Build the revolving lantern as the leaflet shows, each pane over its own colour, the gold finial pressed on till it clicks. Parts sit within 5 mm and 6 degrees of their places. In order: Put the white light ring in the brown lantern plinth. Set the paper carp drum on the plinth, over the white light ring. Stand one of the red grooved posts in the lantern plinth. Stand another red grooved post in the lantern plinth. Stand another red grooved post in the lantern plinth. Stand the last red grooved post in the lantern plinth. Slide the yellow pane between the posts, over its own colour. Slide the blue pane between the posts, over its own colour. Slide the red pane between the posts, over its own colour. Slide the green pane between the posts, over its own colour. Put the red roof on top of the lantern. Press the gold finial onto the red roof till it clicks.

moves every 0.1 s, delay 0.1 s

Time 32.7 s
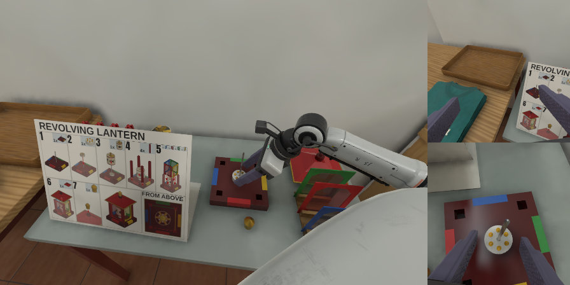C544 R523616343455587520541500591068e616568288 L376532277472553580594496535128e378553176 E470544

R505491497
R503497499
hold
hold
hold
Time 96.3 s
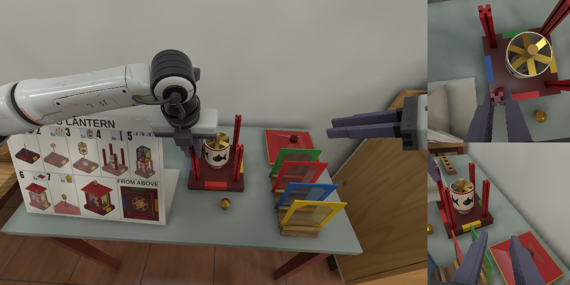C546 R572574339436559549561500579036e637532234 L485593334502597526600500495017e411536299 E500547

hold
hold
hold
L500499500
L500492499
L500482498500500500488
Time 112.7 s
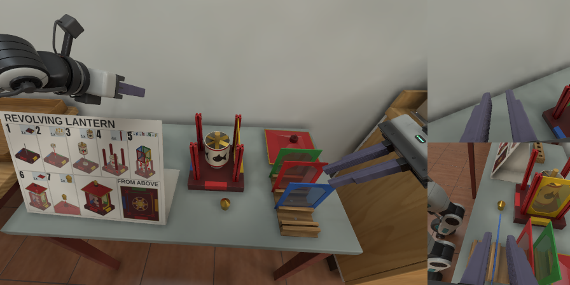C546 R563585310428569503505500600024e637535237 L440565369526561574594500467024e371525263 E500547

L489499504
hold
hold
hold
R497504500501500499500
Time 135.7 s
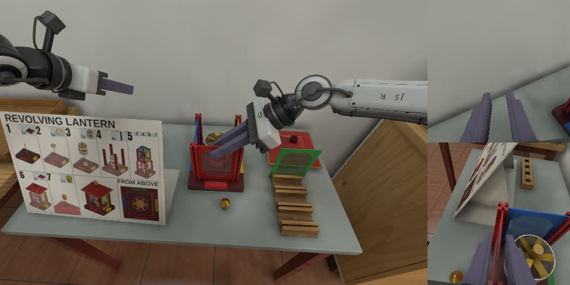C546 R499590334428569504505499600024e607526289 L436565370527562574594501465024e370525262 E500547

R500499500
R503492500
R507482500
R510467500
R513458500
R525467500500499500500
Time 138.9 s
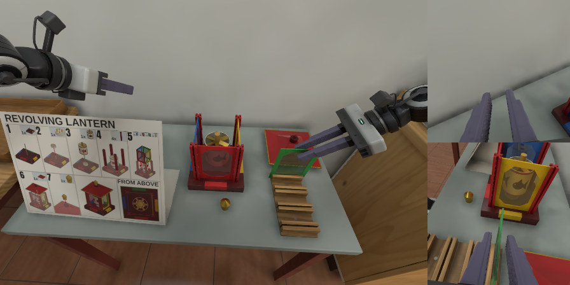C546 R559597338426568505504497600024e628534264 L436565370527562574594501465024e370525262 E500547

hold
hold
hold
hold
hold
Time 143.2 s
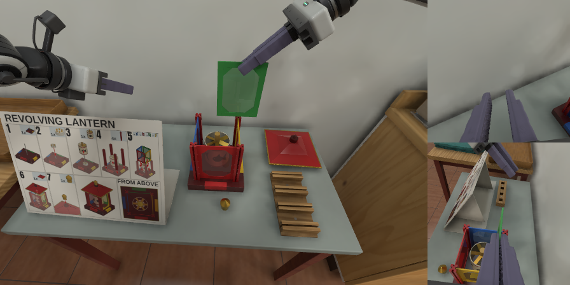C546 R513545358426567504505500600002e599512291 L436565370527562574594501465024e370525262 E500547

R478504513
R476505513
R477505513
R484505509
R491507505
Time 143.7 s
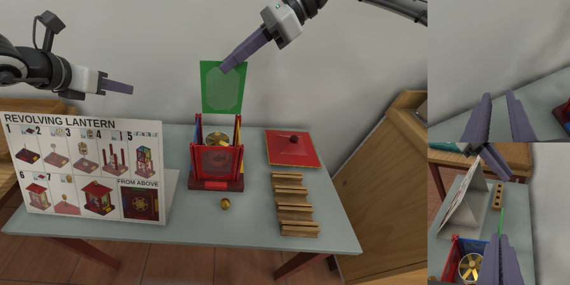C546 R501547364426567503505500600002e588513297 L436565370527562574594501465024e370525262 E500547

R497508502
R499508501
R500507501
R500507500500500499500
hold
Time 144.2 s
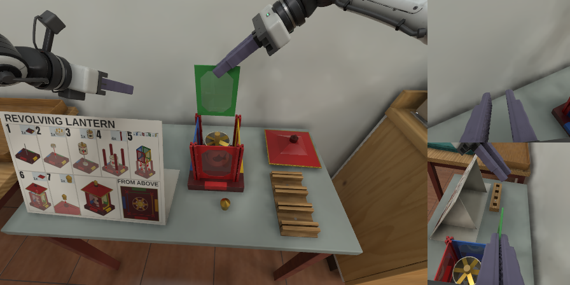C546 R500551365426567504505500600002e587515298 L436565370527562574594501465024e370525262 E500547

hold
hold
R501498500
R501491500
R499484500
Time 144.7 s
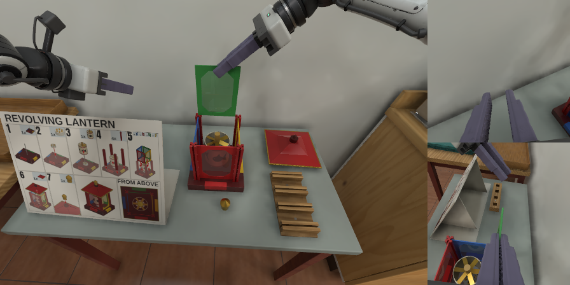C546 R500549365427568504505500600002e587514298 L436565370527562574594501465024e370525262 E500547

R499482499
R500488500
hold
R500499500
hold
hold
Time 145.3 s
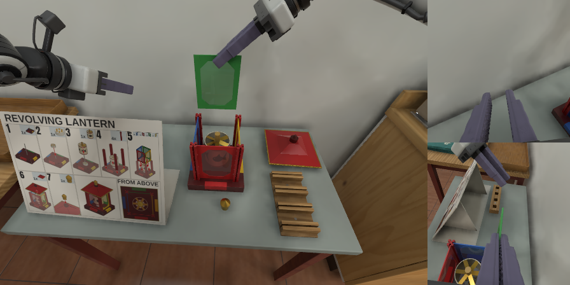C546 R500544365427568504505500600002e585512298 L436565370527562574594501465024e370525262 E500547

R504498504
R508497508
R514496514500500501500
R517496517
R513501513
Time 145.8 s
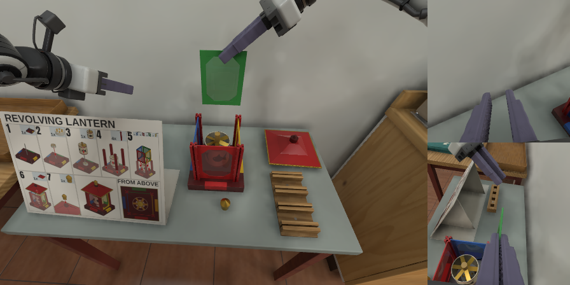C546 R505542371426567504505500600002e582512299 L436565370527562574594501465024e370525262 E500547

R505507506
R501507502500500500500
hold
hold
R500500500
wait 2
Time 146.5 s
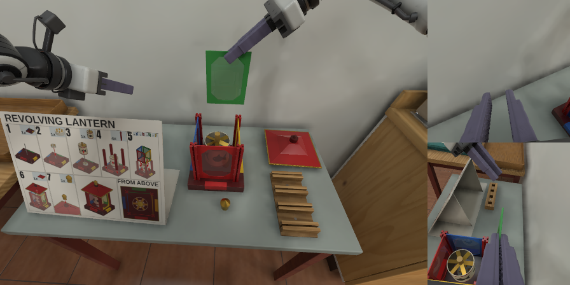C546 R507545372426567504505500600002e581514300 L436565370527562574594501465024e370525262 E500547

R497502495
R493503490
R490505486
R488506484500499500500
R491508487
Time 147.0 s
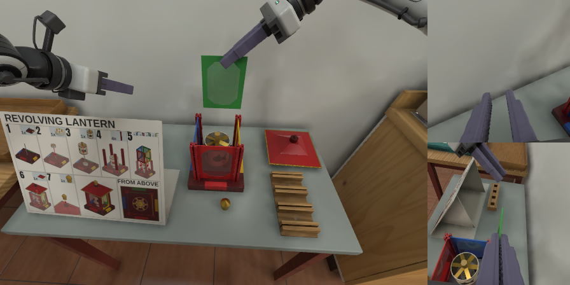C546 R503547367426567503504500600002e586514298 L436565370527562574594501465024e370525262 E500547

R495508493
R499508498e503499498
R500508500e501501500
R500507500e501502500
R500507500
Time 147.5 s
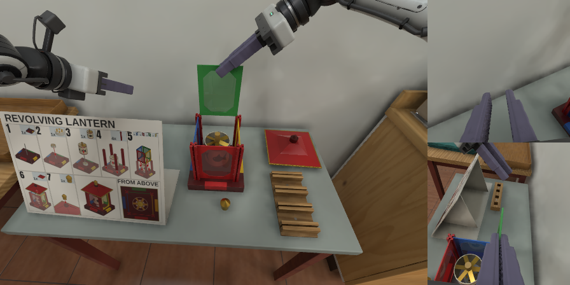C546 R501551365426567503504500600002e588515298 L436565370527562574594501465024e370525262 E500547

hold
R500501500
hold
hold
R500507500
R500516500
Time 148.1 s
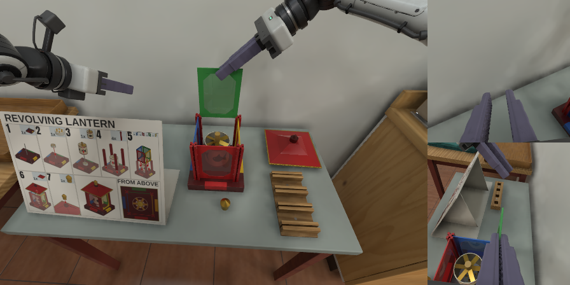C546 R501553365426567503504500600002e588516298 L436565370527562574594501465024e370525262 E500547

R500529500
R500538500
R500544500500501500500
R500544500
R500543499
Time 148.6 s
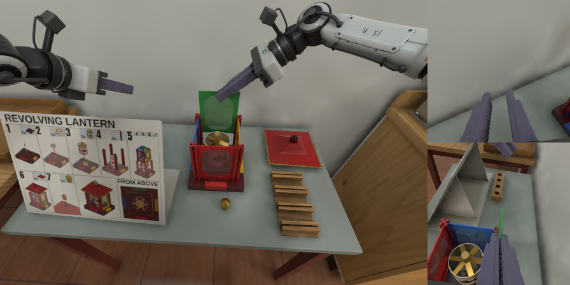C546 R501573365426567504505500600002e590526298 L436565370527562574594501465024e370525262 E500547

R500540500
R500532500
R500522500
R500514500
R500510500
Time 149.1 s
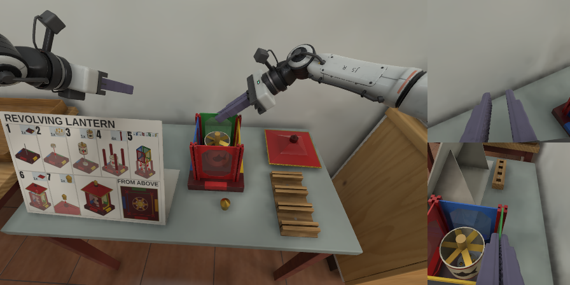C546 R501589365426567504505500600002e590534299 L436565370527562574594501465024e370525262 E500547

R500506500
R500502500
hold
hold
R500500500500500500522
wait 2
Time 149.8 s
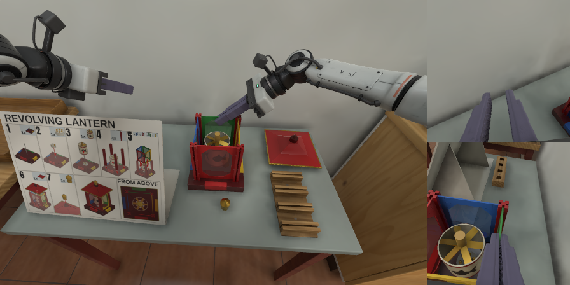C546 R501590365426567504505500600003e590534299 L436565370527562574594501465024e370525262 E500547

hold
hold
hold
R502496500
R505488500
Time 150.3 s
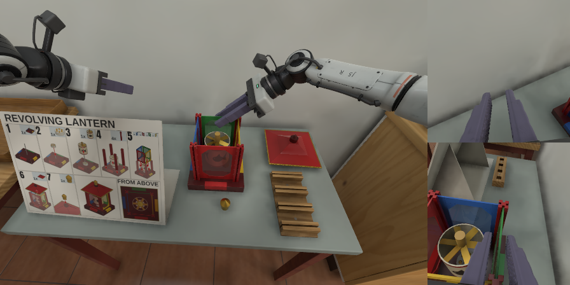C546 R502590365426567504505500600024e590534299 L436565370527562574594501465024e370525262 E500547

R508475500500501500524e508484497
R511462500500504500500e512475495
R513456501500508501500
R513459502500513501500
R521475503500516501500
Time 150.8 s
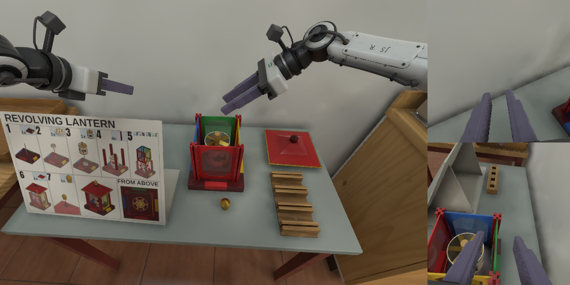C546 R507571365427567513517500599048e598523294 L436565370527562574594500465024e370525262 E500547

R535501503500517501500
R545520503500516501500
R548527503500516501500
R548528503500516501500
R548528502501515501500e525506474
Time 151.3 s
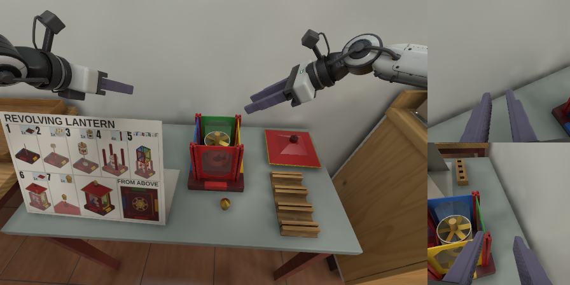C546 R530579367433565535547500588048e616524281 L436565370528562574594500465024e370525262 E500547

R549528502501515501500
R549528502500516501500
R549529502500516500500
R549528502500515500500
R548527502500515501500
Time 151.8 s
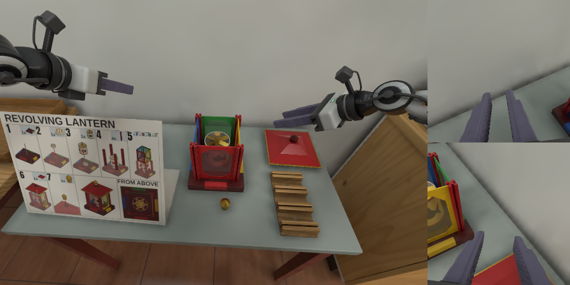C546 R557594368445564554570500571048e626528268 L436565370528562574594500465024e370525262 E500547

R548527502501515501500
R540522502501513500500
R528516501500509500500
R515508501500505500500
R507504500
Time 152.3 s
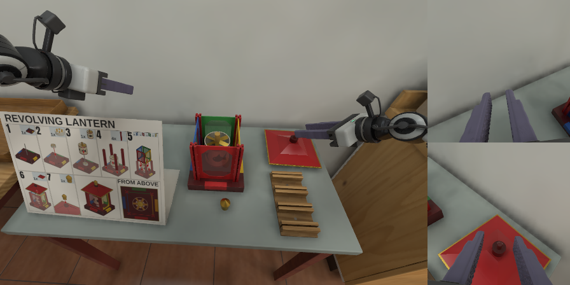C546 R575604369456563564583500556048e629531262 L436565370527562574594501465024e370525262 E500547

R502502500
hold
hold
hold
R497507504500501500500
R495515508
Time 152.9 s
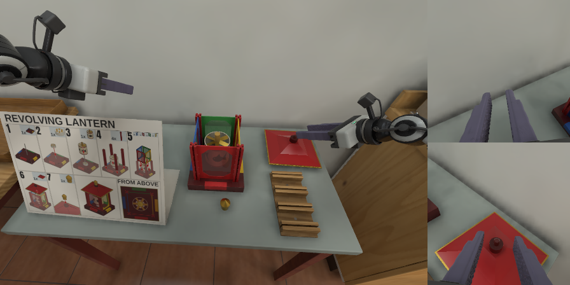C546 R576605369457563565583500555048e629531263 L436565370527562574594501465024e370525262 E500547

R493520510
R493521510
R494519508
R496515506
R498508503
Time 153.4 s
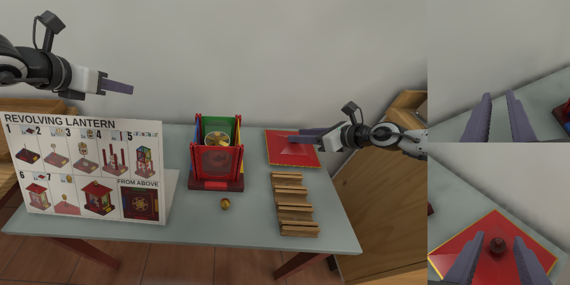C546 R572615374457563565584500555048e625538269 L436565370527562574594501465024e370525262 E500547

hold
hold
R500500500500500500466
hold
hold
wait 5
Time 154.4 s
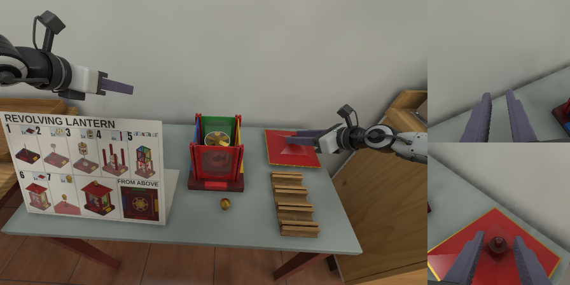C546 R572617375457563565584500555031e624538269 L436565370527562574594501465024e370525262 E500547

hold
hold
R501499500
R502494498
R503488496
R504480494e506481493
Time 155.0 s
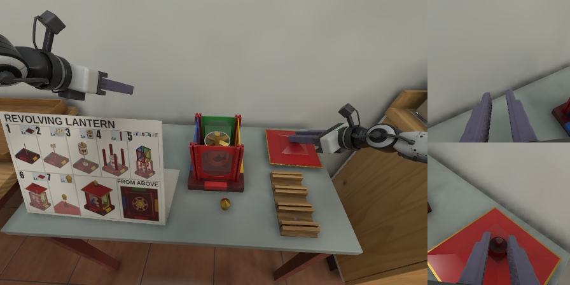C546 R572614374457563565584500555027e625536268 L436565370527562574594501465024e370525262 E500547

R504476492e506480491
R504478493
R503485494
R502492497
hold
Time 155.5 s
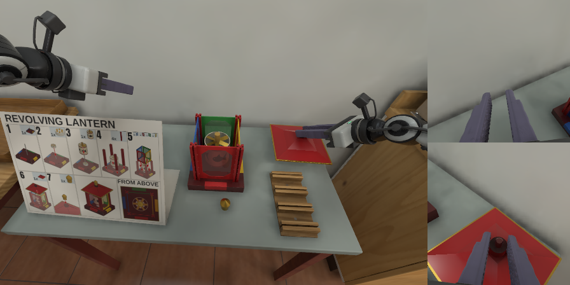C546 R574605370457563565584500555027e628529264 L436565370527562574594501465024e370525262 E500547

hold
hold
R500491500
R500480500
R500465500
R499453500
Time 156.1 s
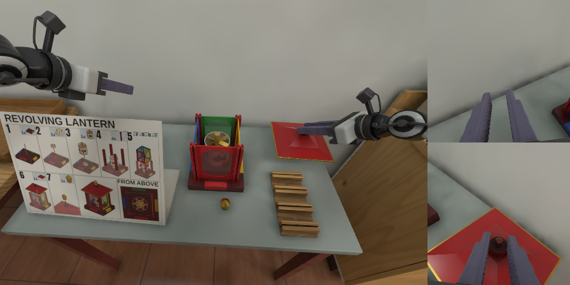C546 R574599370457563565584500555027e629526262 L436565370527562574594501465024e370525262 E500547

R496446499500499500500
R492446497e503491491
R483449495501499500500e501489494
R472455493501499500500
R460465491
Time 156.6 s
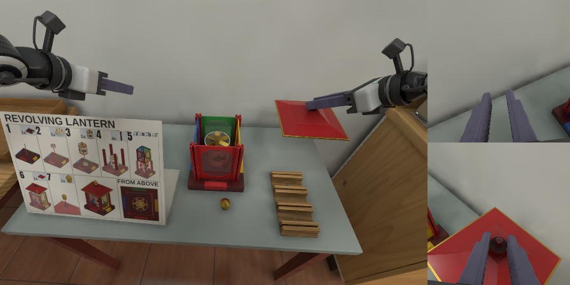C546 R569571369457563565583500556027e630518258 L436565370527562574594501465024e370525262 E500547

R453475489500499500500
R449485487
R447490486e485480517
R446493486e482479520
R446493486500499501500e479481522
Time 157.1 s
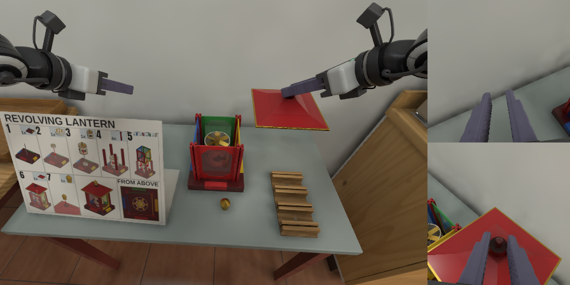C546 R543561362457563564583499556027e622507266 L436565370527562574594501465024e370524262 E500547

R446494486
R446493487
R446493487499499500500e469484526
R447495486e466485525
R453503488e468492524
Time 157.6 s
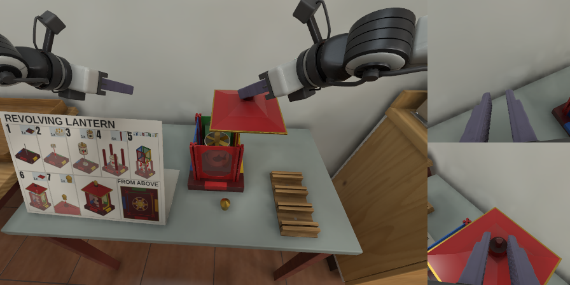C546 R513558355456563563582499558027e607499280 L436565370527562574594501465024e370525262 E500547

R461513490500499501500e473501522
R478519494e484508516
R493521498e494513510
R500520500e500513506
R501518500e500511505
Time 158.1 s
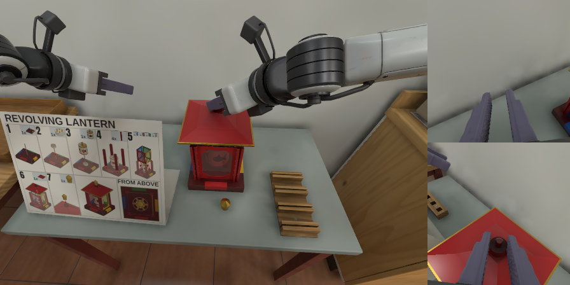C546 R500566351455563563581500558027e599502288 L436565370527562574594501465024e370525262 E500547

R501514500
R501512499
R501507499
R501502500
hold
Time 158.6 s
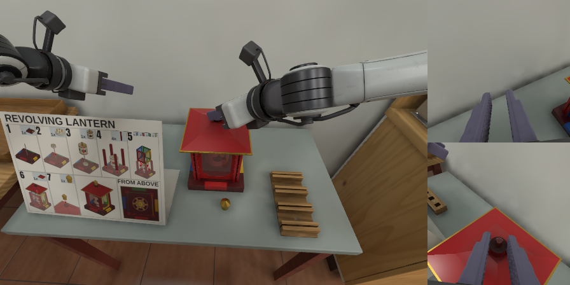C546 R500572351455563563581500558027e599506289 L436565370527562574594501465024e370525262 E500547

hold
R500502500500500500521
hold
hold
R500501500
R500499499
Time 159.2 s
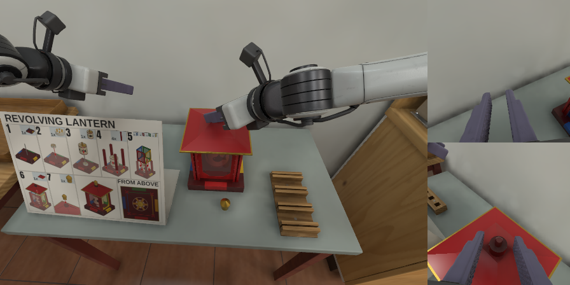C546 R500572351455563563581500558048e599506289 L436565370527562574594501465024e370525262 E500547

R502493497
R505484494
R513476486499499499500e512481482
R522472479498498498503e520477472
R532481473498497496500e530486466
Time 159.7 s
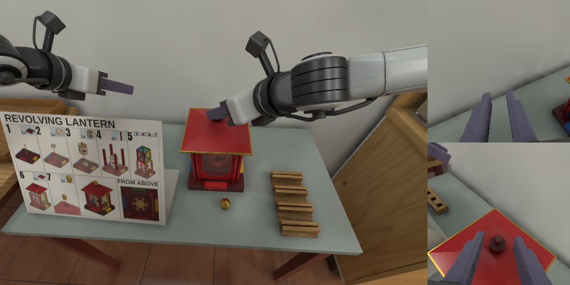C546 R504564347455564562581499559048e605499282 L436565370528562574594500465024e370525262 E500547

R541495470497496495500e536498462
R547506475496497497500e539509459
R548513480495499499500
R542522484495498504500
R534530485495495509500e535549460
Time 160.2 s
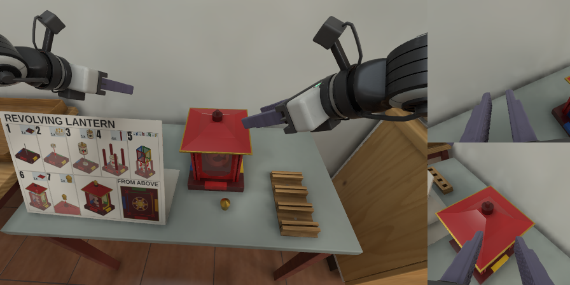C546 R527564334454569556578500563051e626507260 L436565370528562574594500465024e370525262 E500547

R523534480495491510500e529551461
R513532473497487508500e519542465
R502531468499483505500e510528475
R493534467500482503500e505516486
R484539472501483500500e499510507
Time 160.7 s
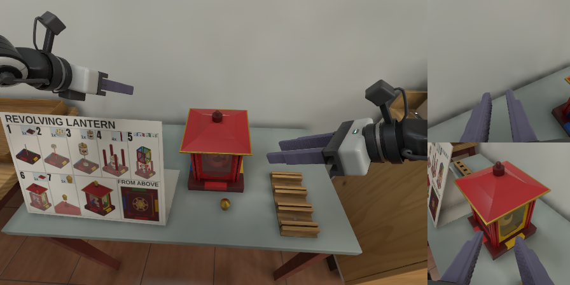C546 R535583320434564539560515578051e635527245 L436565370528562574594501465024e370525262 E500547

R478543478503484498500e494506523
R473544485504487496500e488506537
R470544492504490494500e483509546
R467541498504492494500e478513549 Le500500500
R468537502504494494500
